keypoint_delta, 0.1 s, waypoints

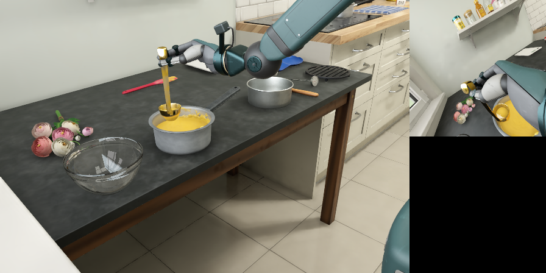R -100 214 813, -97 24 -3, -6 -11 99, 0, tips 15 39 124, 23 53 126, 6 52 124. Camera 1247, -2 45 89, 100 3 0

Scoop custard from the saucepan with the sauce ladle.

R476500467499500497499500497t501511496i498491496m500495498
